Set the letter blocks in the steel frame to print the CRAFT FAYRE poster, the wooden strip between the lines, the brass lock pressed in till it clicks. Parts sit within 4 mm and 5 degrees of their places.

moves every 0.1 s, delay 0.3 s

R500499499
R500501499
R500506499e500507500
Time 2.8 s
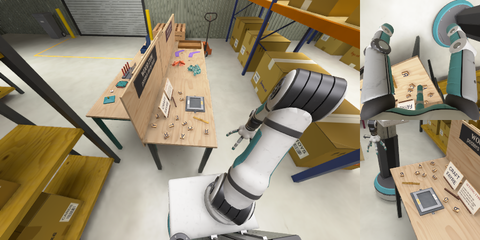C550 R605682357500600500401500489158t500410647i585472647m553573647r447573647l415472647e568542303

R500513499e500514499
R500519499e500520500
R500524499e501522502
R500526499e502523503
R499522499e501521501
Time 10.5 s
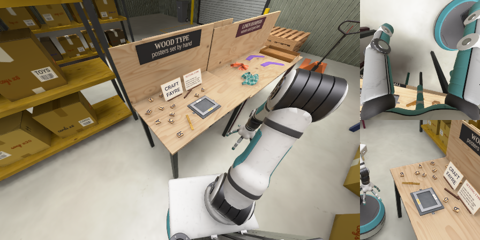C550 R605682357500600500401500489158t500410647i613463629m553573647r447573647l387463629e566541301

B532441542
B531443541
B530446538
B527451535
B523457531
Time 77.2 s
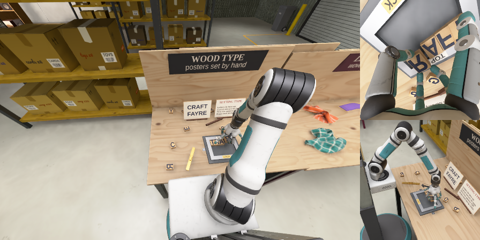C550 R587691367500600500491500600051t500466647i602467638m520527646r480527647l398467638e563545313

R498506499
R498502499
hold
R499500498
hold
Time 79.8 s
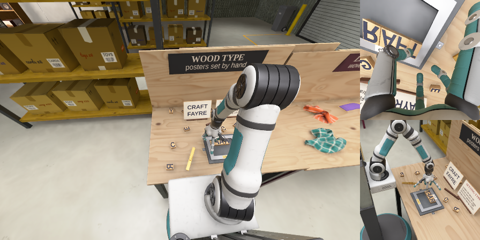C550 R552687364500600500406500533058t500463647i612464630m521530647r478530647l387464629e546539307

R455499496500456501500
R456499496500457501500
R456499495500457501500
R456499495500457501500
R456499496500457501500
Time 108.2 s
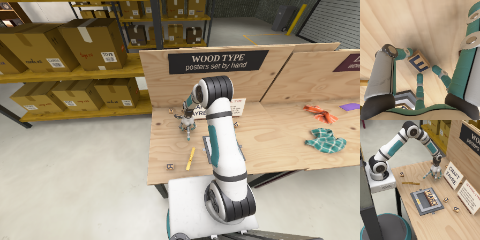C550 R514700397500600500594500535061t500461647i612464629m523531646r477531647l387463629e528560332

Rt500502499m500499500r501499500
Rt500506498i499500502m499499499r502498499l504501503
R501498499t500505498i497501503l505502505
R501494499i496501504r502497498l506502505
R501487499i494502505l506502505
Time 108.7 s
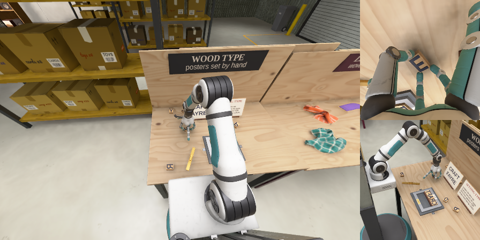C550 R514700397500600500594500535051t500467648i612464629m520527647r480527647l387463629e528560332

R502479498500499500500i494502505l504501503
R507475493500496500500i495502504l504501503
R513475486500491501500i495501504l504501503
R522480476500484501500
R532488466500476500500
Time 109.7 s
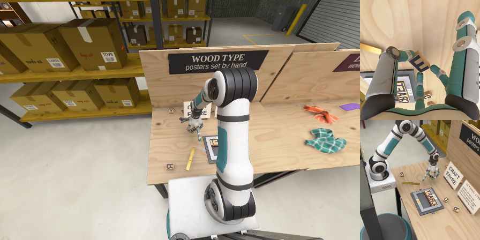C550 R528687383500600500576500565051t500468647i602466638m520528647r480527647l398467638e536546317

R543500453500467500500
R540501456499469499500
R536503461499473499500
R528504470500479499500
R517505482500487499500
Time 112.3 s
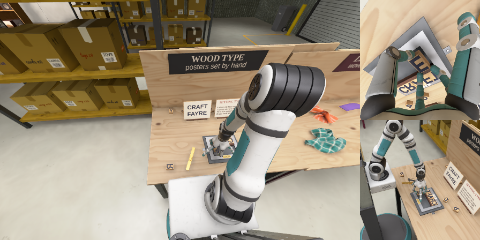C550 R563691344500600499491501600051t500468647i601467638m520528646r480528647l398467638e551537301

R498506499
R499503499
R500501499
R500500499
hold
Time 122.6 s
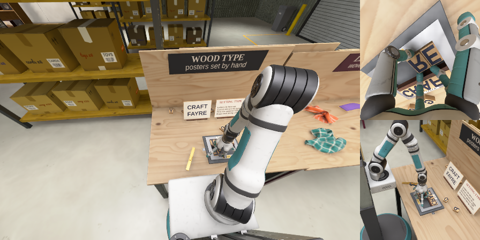C550 R570697345500600500491500600051t500466647i601467638m520527647r480527647l393465635e557541308

hold
R500499499t500502499m499499499r501498499
Rt500499500m499500500r499500500
Rm500501500
R500498499r499501500
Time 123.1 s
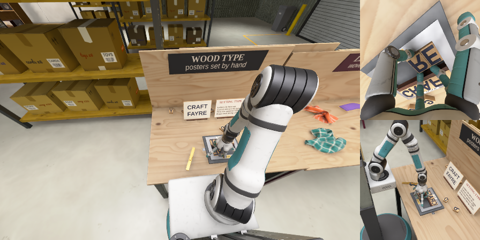C550 R570697345500600500490500600051t500466647i601467638m520527647r481527647l393465635e557541308

R500496499t500499500m501501500r499501500
R500493499m501501500r499501500
R500487499t500497500m502502500r498502500
R500482500t500498500i505498497l498499498
R500482499i508497495m501501500l496499496
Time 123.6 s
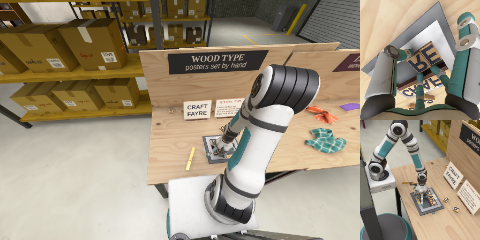C550 R570696345500600500491500600054t500464647i601467638m520529647r479528647l393465635e557540307

R501485499i508497494l495498495
R501490499t500501499i505498495r500500499l495499496
Ri504499497l497499497
Ri504499496
R500499500
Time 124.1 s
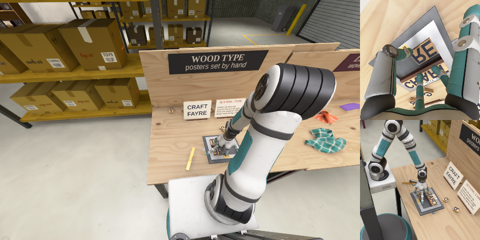C550 R570688345500600500491500600059t500462647i609464633m522530647r478530647l390464631e554536300

Ri502500498l499500499
hold
B501500500
B508500500
B519499500
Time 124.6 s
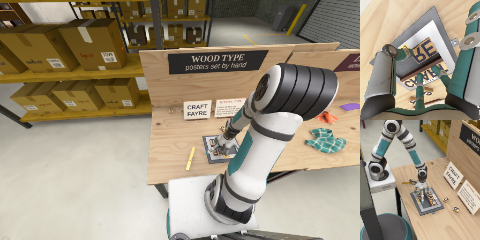C550 R570688345500600500491500600058t500463646i613464629m522530647r478530646l388464629e554536299

B529499500
B531499500
B524499500
B511499500
hold
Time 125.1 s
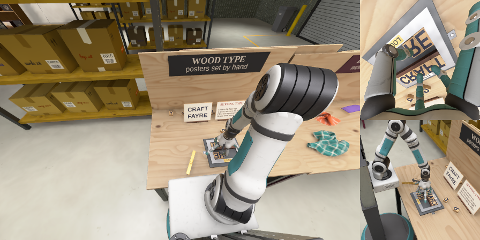C550 R570688345500600500491500600058t500463646i613464629m522530647r478530646l387464629e554536297

R501498495
hold
hold
hold
hold
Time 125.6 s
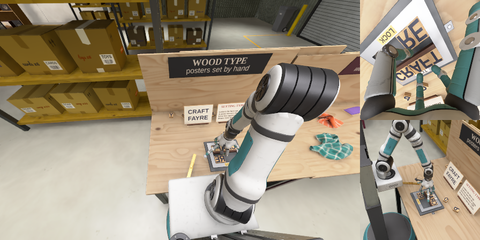C550 R570687345500600500491500600058t500463646i613464629m522530647r478530646l387464629e554536299

hold
hold
R496499501t500497500m502502500r499502500
R491498504
R481498510r499502500
R470498516
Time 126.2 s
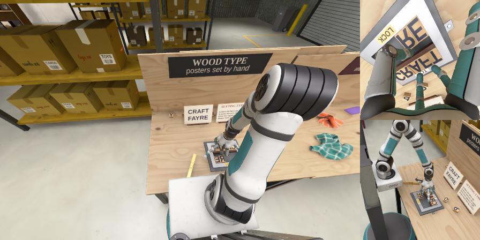C550 R570688345500600500491500600058t500463646i613464629m522530647r478530646l387464629e554536299

R459499522501500500500
R452499526
R449499527
R448499528
R448499528501501501500
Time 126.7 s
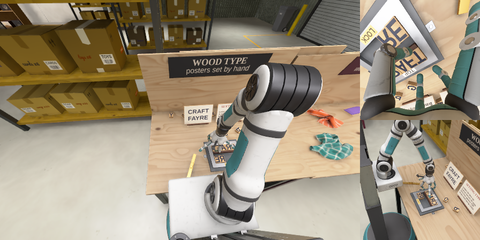C550 R557687352501600500491500600063t500460646i613464629m524532647r477532647l387464629e548536302

R448499528
R448500528
R448500528
R448499528501500501500
R448499528
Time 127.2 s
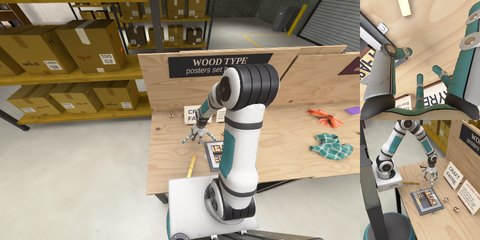C550 R529687368501600501492499600063t500460646i613464629m524532647r477532647l387464629e536540309

R449499528501500501500
R449499528
R449499528501500501500
R449499528
R451499528501500501500
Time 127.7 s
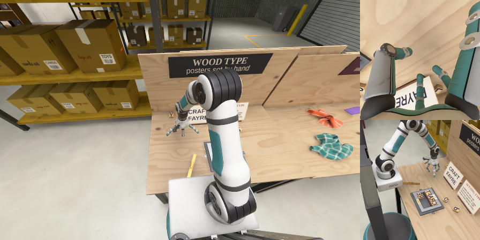C550 R501687383501600501492499600063t500460646i613464629m524532647r477532647l387464629e523548318

R455499529
R466501533501500501500
R481502537
R499504542
R514505546
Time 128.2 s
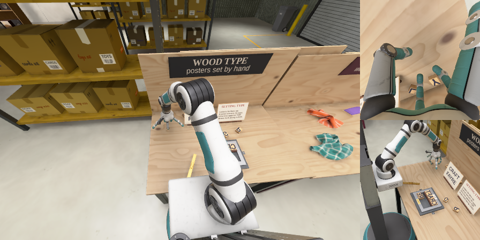C550 R473687399500600502492498600063t500460646i613464629m524532647r477532647l387464629e510561326

R523506547
R525505543
R521504533
R515503523
R509501513
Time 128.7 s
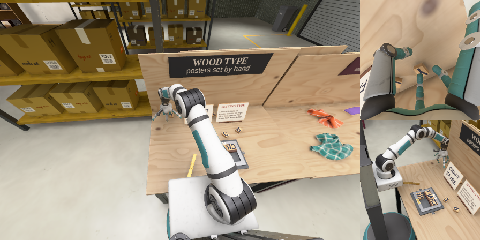C550 R473690423500600502492498600063t500460646i613464629m524532647r477532647l387464629e510579338

R504499505
hold
R501499499
hold
hold
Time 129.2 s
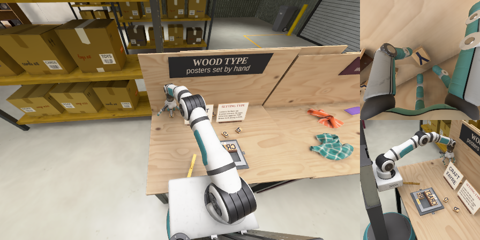C550 R480692434500600503492497600063t500460646i613464629m524532647r477532647l387464629e513590344

hold
hold
R502498499
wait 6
R500501499
R500505501
R499511503
R499514504
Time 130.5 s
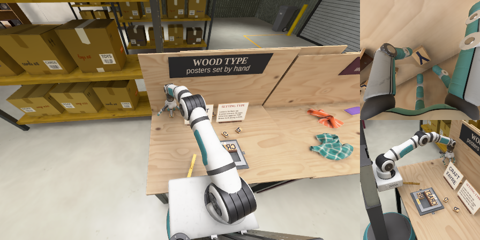C550 R480692434500600503492497600063t500460646i613464629m524532647r477532647l387464629e513590344

R500515502
R501513500
R501507499
R501503499
hold
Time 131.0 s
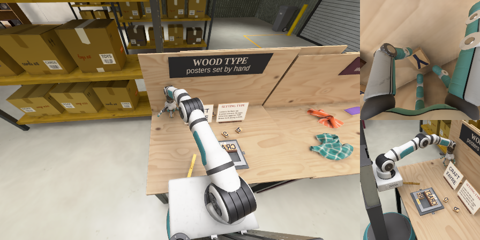C550 R480698436500600503492497600063t500460646i613464629m524532647r477532647l387464629e512596345

hold
hold
Rt500503500m497497500r502497500
Rt500506500m496495500r504494500
Rt500509500r506492500
Rt500504500m497495499r503496500
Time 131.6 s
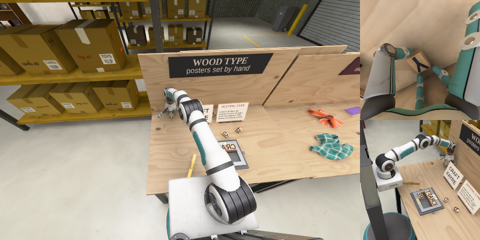C550 R480700436500600503492497600063t500460646i613464629m524532647r477532647l387464629e512598346

Rt500499500m497495500
Rt500503499i498500502m498497499r502498499l502500502
R501498498i495501504l503501503
R501495498t500506499i494502505r502497499l505501504
R500490495i494502505r501497499l506502505
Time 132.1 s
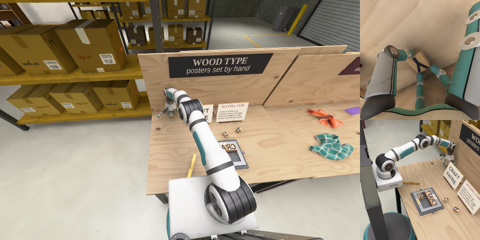C550 R480700436500600503492497600052t500465647i613464629m520527647r481527647l387464629e512598346

R497485490t500504499i495502504m498497499l506502505
R492481482i495501504
R485480470i496501503l504502503
R480481459
R477484451
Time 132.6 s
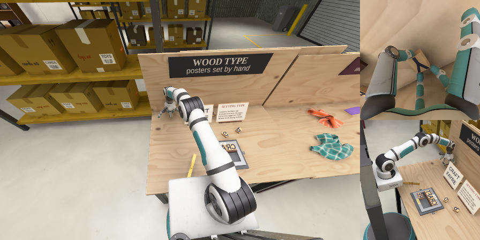C550 R478696433500600503492497600051t500466647i605466635m519528647r481526647l394466635e512593344

R482488449
R493490451
R511492456m499496499l501500501
R530495461
R544497464
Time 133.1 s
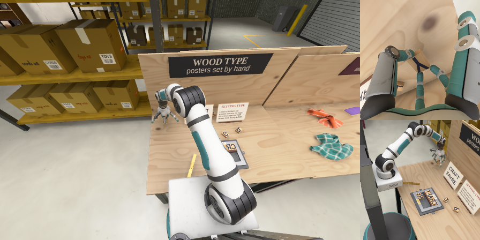C550 R468688410500600503492497600051t500466647i602467638m519528647r481526647l398467638e508572333

R551498466
R554499467
R555499467
R555499467499500499500
R555499467
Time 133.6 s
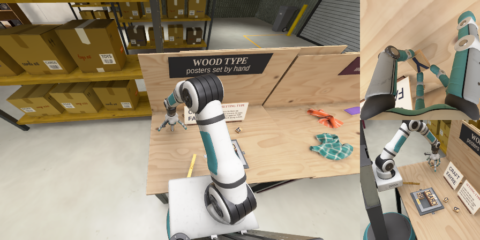C550 R487687390499600503492497600051t500466647i602467638m519527647r481526647l399467638e516554322

R555499467499500500500
R554499466499500500500
R554499466
R555499467499500499500
R555499467
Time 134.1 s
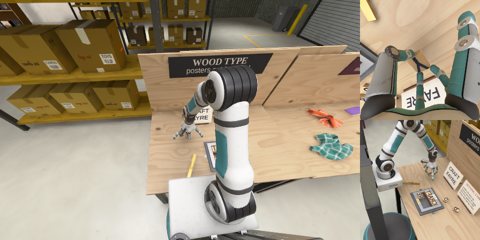C550 R516687372499600503492497600051t500466647i602467638m519527647r481526647l399467638e530543312

R555500467499500499500
R555500468
R555499468t500504498m500496499r500497499
R554499467499500499500
R554499467
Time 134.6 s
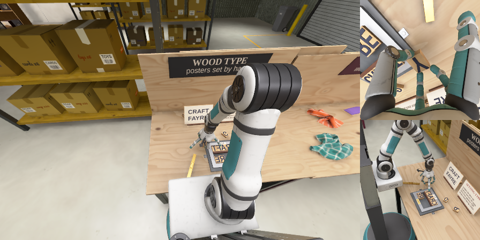C550 R545687354499600501492498600051t500466647i602467638m520527647r481526647l399467638e542537303

R551501470
R544503474
R533504480499500499500m498500499r502497499
R522505488
R512505494
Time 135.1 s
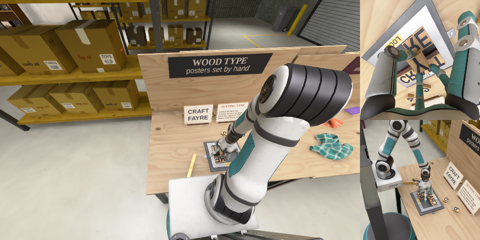C550 R573687337499600501492499600050t500467646i602467638m521525647r480526647l399467638e553534295

hold
R501500500
Rm498500500r504497499
hold
hold
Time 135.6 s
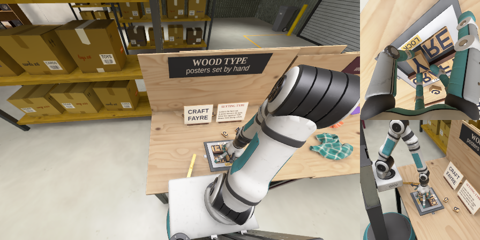C550 R581689332500600500492500600050t500467646i602467638m520526646r479526647l399467638e559535294

hold
R500500500
hold
R499500500
hold
hold
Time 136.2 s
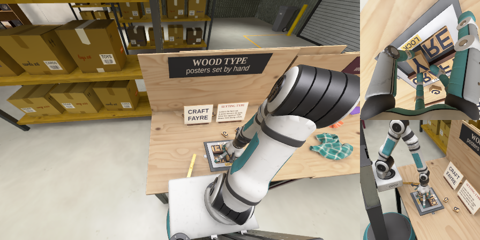C550 R581690333500600500492500600050t500467646i602467638m519526646r480527647l399467638e559535295

hold
hold
Rm498500500r503496498
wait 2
R500502499500498500500
R500505499500496500500
R499510498500494500500
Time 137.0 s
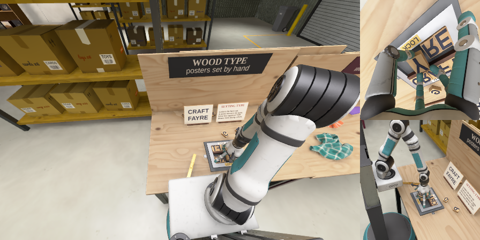C550 R581690333500600500492500600049t500467646i602467638m519526647r481526647l399467638e559535295

R499514497500493500500
R498513497500493500500
R498510498500494500500
R498507498
R498506498500499500500
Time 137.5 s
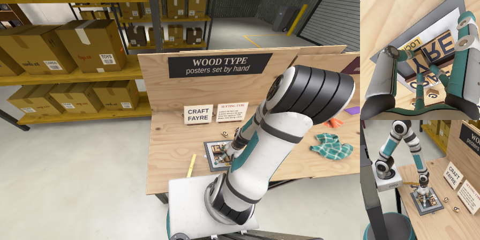C550 R580694332500600500484500599049t500467646i602467638m519526647r481526647l399467638e561537299

R499506498m502501502r503496498
Rm502499502r502498500
hold
hold
R500503497
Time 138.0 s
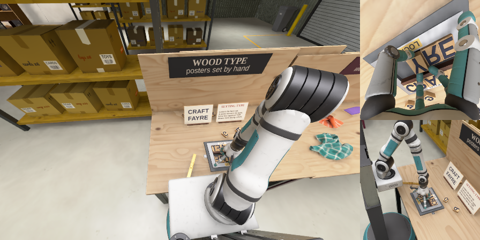C550 R580696333499600502478498598047t500467646i602467638m516525644r481526646l399467638e562538301

R500500496r503496498
R500495497
R501490498
R501486499
R502486499
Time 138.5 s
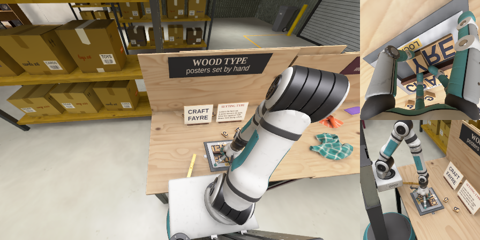C550 R580696332499600501478499598047t500468646i602467638m516524644r481527647l399467638e562538300

R502491499t500502500r501497499
R501495499
hold
R500499500
Rt500503499m499499500r501496499
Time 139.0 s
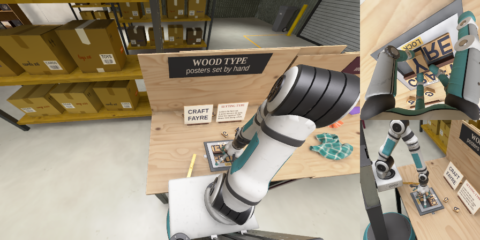C550 R580690332500600500478500598048t500467646i602467638m518524646r482526647l399467638e559535295

hold
hold
hold
hold
hold
R501501499500498500500
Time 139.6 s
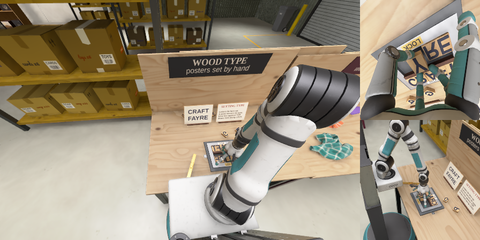C550 R580690332500600500478500598047t500467646i602467638m518524646r481526647l399467638e559535294

R502504500500496500500
R503509500500496500500
R502512500500496500500
R501512500
R499511499
R498507499
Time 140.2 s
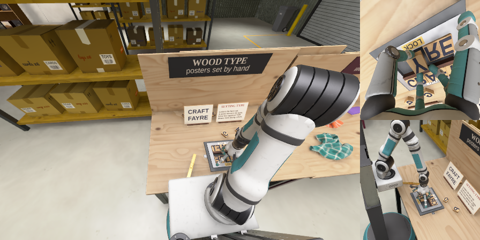C550 R581692332500600500474500597047t500467646i602467638m517524646r481526647l399467638e560536297

R497505498m502502501r503496498
R497504498t500504499m506503503
R496503498
R496503498
R496503498
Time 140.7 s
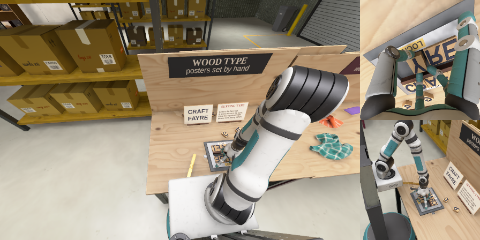C550 R580696332500600501472499596044t500467646i602467638m513522644r480525647l399467638e562538301

hold
R497503497
hold
hold
R498501498
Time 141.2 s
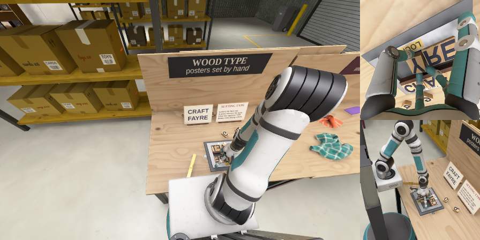C550 R580696332500600501472499596043t500467647i602467638m511521643r480525646l399467638e562539301

R498498498
R498494498
R498489498
R499486498m507500501r501496499
R501485499
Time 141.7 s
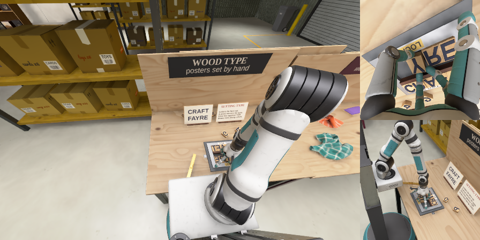C550 R579696332500600501472499596043t500467647i602467638m511522643r480525646l399467638e561538300

R502490499m498499499r502496499
R502495499
hold
R500499500
hold
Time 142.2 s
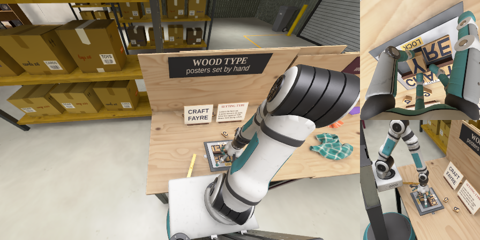C550 R580690332500600500472500596047t500468647i602467638m519523646r481526646l399467638e559535295

hold
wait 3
R502501499500497500500
R504503499500495500500
R505506499500494500500
R505510499500493500500
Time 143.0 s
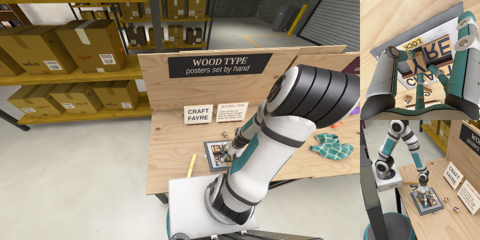C550 R580690332500600500471500596046t500468647i602467638m517523646r481526647l399467638e558535294

R503512499500495500500
R501512500
R499509500
R498505499m502501501r501496499
R497503498
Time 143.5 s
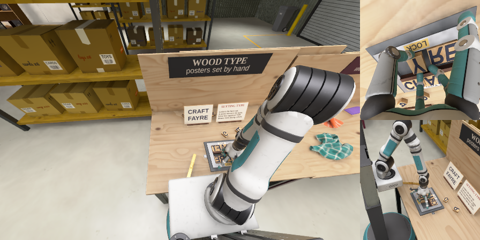C550 R582695332500600500462500592046t500468647i602467638m517523646r481526647l399467638e562537298

R496502498m506504503r501495498
R496502498
R495502498
R495502498
R495502498
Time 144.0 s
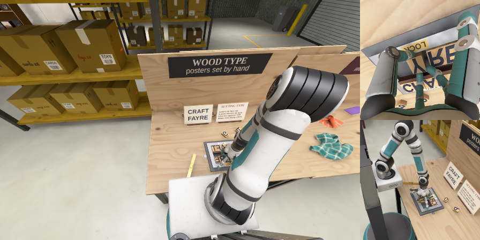C550 R581697332500600500462499592043t500468647i602467638m512520643r480525647l399467638e563539301

R495502498
R495502497
R495502497
hold
hold
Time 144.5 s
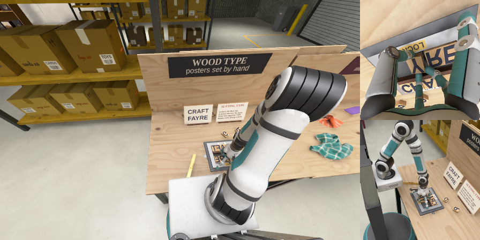C550 R580697332500600501462499593041t500467647i602467638m509519642r479524646l399467638e562539301

hold
R497501498499499500500
R498501498
R499502499499498500500
R501501499
R502501499500498500500
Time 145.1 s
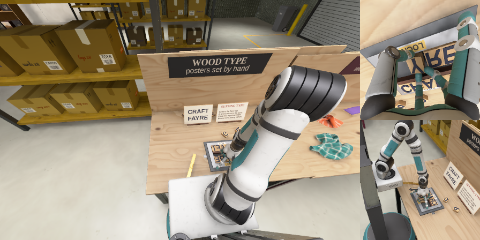C550 R579697332500600501462500592041t500467647i602467638m508519641r479524646l399467638e562539301

R502502500500498500500
R501502499499498500500
hold
R500502498
hold
